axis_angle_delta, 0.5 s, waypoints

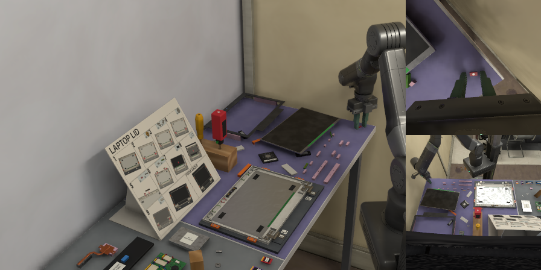R 608 40 13, 0 0 -100, 39 -92 0, 27. Base. Camera -1283 527 1142, 85 7 -52, 4 -100 -7

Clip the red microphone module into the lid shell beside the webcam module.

position: 0.0 0.0 0.0; gripper: 1.4
base: 0.0 0.0 0.0
